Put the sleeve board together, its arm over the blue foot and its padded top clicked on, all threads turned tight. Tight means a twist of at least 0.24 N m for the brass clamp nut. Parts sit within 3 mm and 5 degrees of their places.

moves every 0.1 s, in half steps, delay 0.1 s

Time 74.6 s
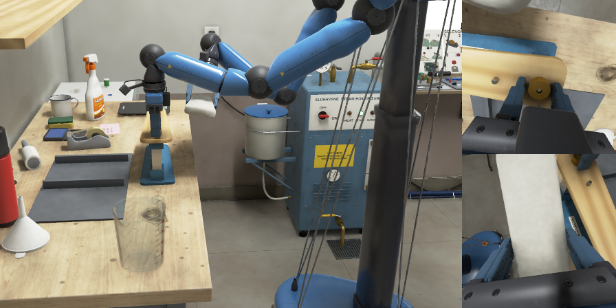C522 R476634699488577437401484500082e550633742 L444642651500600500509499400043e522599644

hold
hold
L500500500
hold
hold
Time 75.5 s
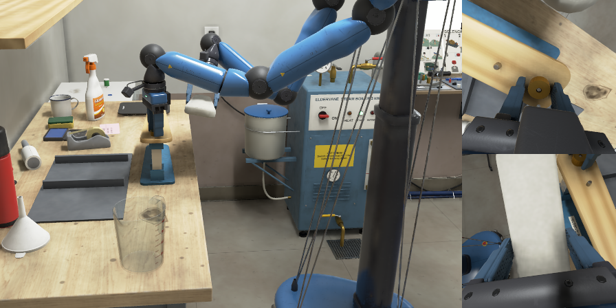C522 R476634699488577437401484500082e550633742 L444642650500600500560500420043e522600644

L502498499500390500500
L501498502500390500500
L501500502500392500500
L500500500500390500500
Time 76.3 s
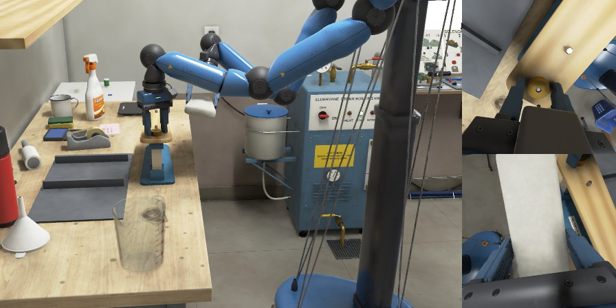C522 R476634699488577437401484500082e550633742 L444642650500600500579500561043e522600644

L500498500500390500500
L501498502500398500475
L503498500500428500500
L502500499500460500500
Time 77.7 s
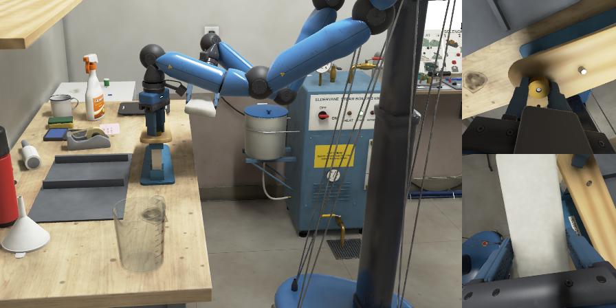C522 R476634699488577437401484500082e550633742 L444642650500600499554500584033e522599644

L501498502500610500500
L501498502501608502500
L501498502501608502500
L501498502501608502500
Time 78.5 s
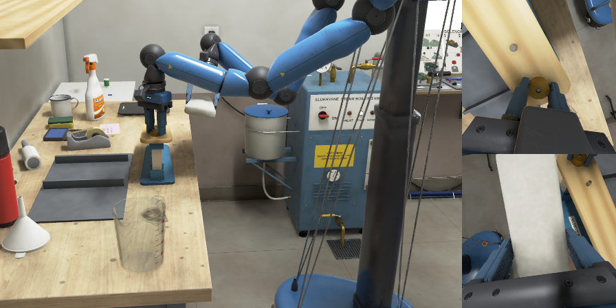C522 R476634699488577437401484500082e550633742 L444642650500600500578500438032e522600644

L500500500500540500500
L501498502500518500500
hold
L500498503
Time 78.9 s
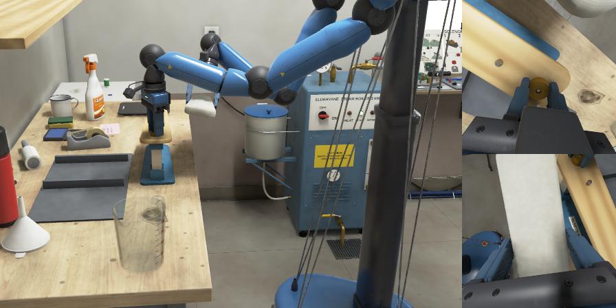C522 R476634699488577437401484500082e550633742 L444642650501600500552500414031e522599644

hold
hold
L500498503501504502520
hold
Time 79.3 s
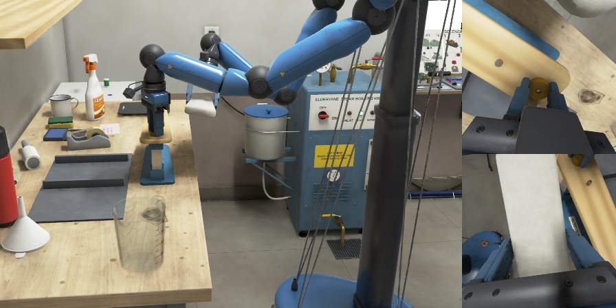C522 R476634699488577437401484500082e550633742 L444642650500600500551500414031e522599644

hold
hold
hold
L502500499
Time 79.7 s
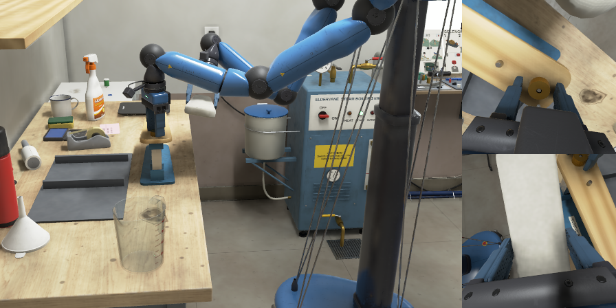C522 R476634699488577437401484500082e550633742 L444641651500600500550500414051e522599644

hold
hold
hold
hold
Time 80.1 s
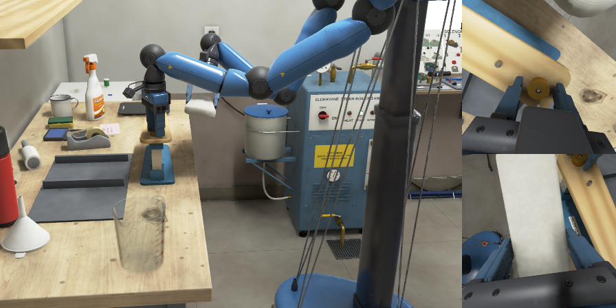C522 R476634699488577437401484500082e550633742 L444642650500600500550500413051e522600644

hold
L502472499498498501540
R498498501 L503450498502490503540
R482498503502500499500 L510462493513462511540
R463496507503498498500 L519486486523434515536
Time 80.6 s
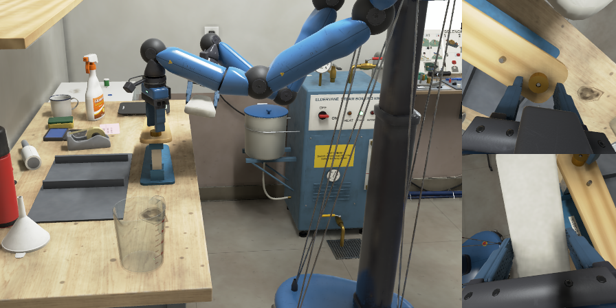C522 R476634699488577437401484500082e549633742 L444636650499600501553501415058e522599644

R440496507504496495500 L527498483536416508500
R421496504505496494500 L529500481543410498500
R409498495507496492500 L527500483546412488500
R405498486508496491500 L527500483546418481500
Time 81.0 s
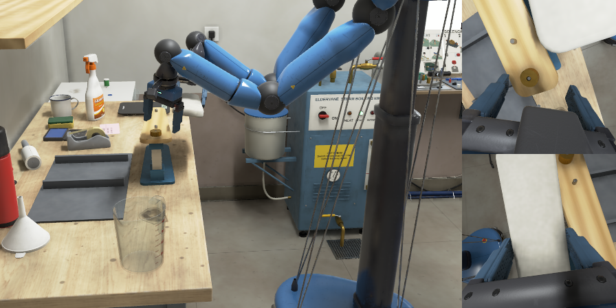C522 R463633700493579439401488497082e537626741 L449634647486597520590521462094e530610636

R410496469510496493500 L529500481542424476500
R418494456508494494500 L529500481538430477500
R431494447506494495500 L526498481533436483500
R444494444506496495500 L521498482527440493500
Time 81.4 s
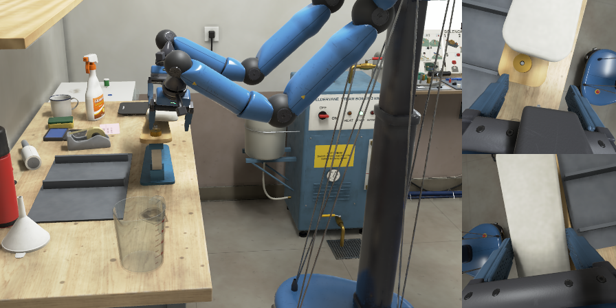C522 R443634694501583444400496491082e518610736 L455634643481589541596508525094e537617629

R460494452505498496500 L517498485521444502500
R473494463503500498500 L512498486516450508500
R483496473503500500500 L509498488512460509500
R490498483503498500500 L507498490509468508500
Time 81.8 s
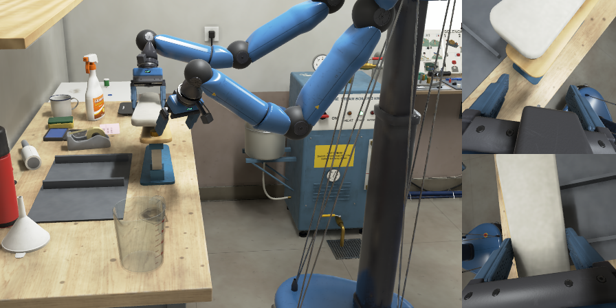C522 R434633683506585447401500489082e508595730 L459634639463581544577501564094e549625628

R496498491 L506498491505474506500
L504498495504482505500
L502500499502490503500
L502500499
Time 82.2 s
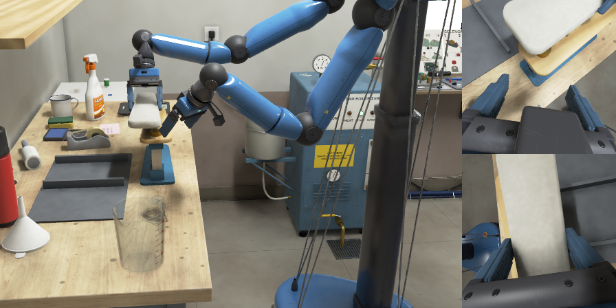C522 R432633681506586449401500488082e506592728 L460634637450577539562501578094e556630629

hold
hold
R517502503499500498500
R531504505
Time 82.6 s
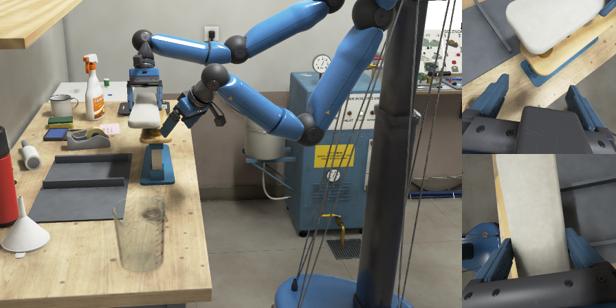C522 R432633681506585448401500488082e506592728 L460634637449577539561501579094e557630629

R528504504
R521500502502500499500
R520504503500500497500
R517508503
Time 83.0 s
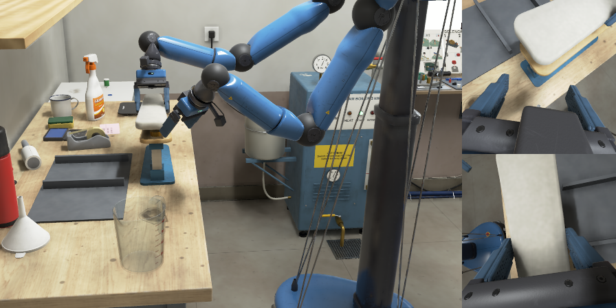C522 R438634681507586449401501488082e510599728 L460634637449577539561501579094e557630629

R511516502
R504522499
R502526499
R500522500
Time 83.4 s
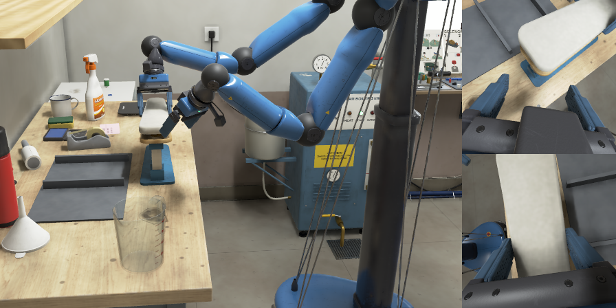C522 R440638682508585448401502488082e512602729 L460634637449577539561501579094e557630629

R501512502
hold
hold
R500508497
R501518494
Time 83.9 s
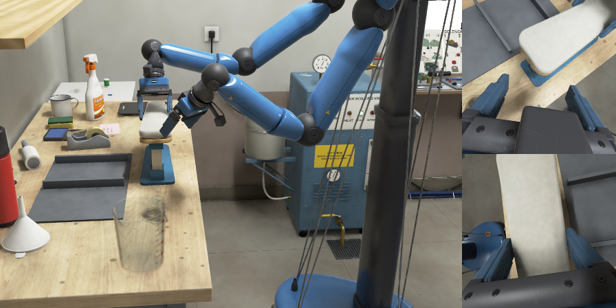C522 R440641682508585448401502488082e513602729 L460634637449577539561501579094e557630629

R501524494
R502530493
R501530492
R500528493
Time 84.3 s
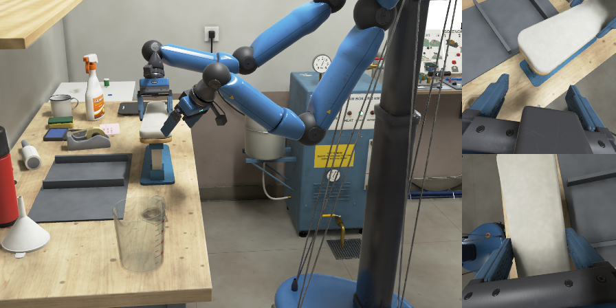C522 R440641682508584447401502488082e512602729 L461633638449577539561501579094e557630629

R501518494
R500508497
R499500498
R499492498
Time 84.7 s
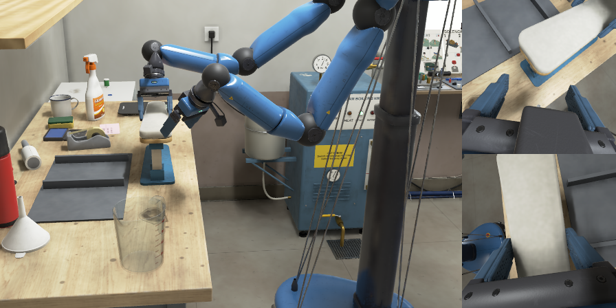C522 R440641682508585448401502488082e513603729 L460634637449577539561501579094e557630629

R500492500503500500500
hold
R501494502
hold
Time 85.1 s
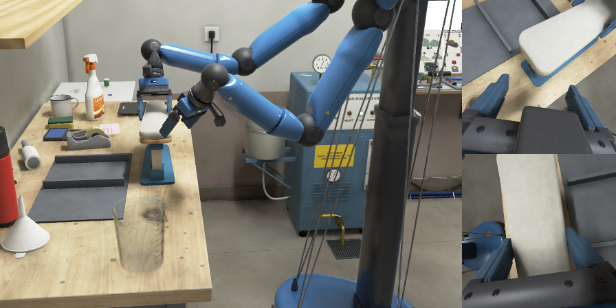C522 R440641681508585449401502488082e512602729 L460634637449577539561501579094e557630629

hold
R500498503
R501502502500500500512
R501502502
hold
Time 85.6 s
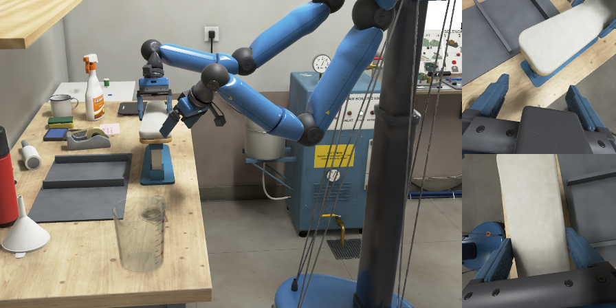C522 R440641682508585448401502488082e512602729 L460634637449577539561501579094e557630629

hold
hold
hold
R500496500
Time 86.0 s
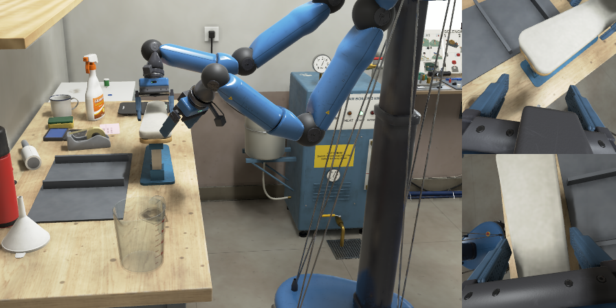C522 R440641682508585449401502488094e513602729 L460634637449577539561501579094e557630629

R501476502 L506494495
R503454500 L514486489
R510440500 L519482486
R518438501 L521480485
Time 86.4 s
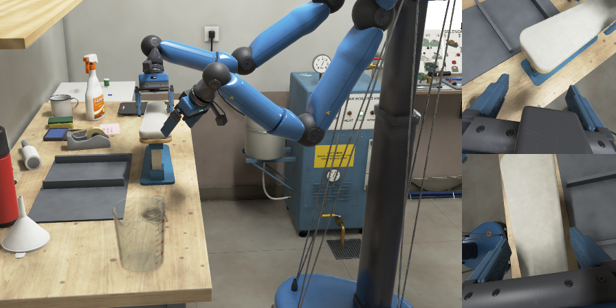C522 R440636682508586449401502488094e512602729 L461632636449577539561501579094e557630628

R518452501 L523478483
R516470501 L523480483
R514476502 L517484485
R510478503 L512488489
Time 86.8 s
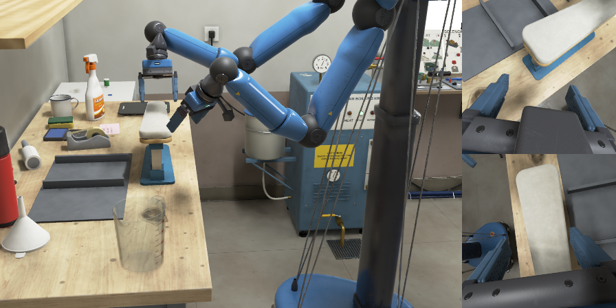C522 R443625682507586449401502488094e512602729 L466628632449577539561501579094e558630627

R506486501
L503498500
hold
R501500502
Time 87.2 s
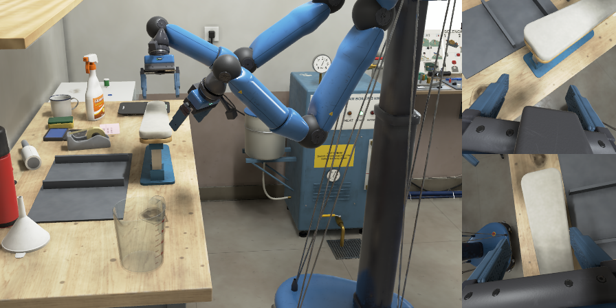C522 R445622682508586449401502488094e512602729 L468626631449577539561501579094e558630626

hold
hold
hold
hold
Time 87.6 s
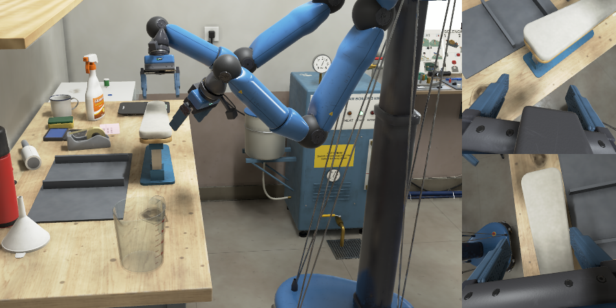C522 R445622682508586449401502488094e512602729 L468626631449577539561501579094e558630626

hold
hold
hold
hold
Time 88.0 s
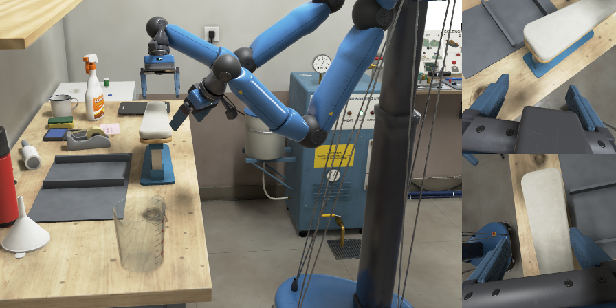C522 R445622682508586449401502488094e512602729 L468626631449577539561501579094e558630626

done
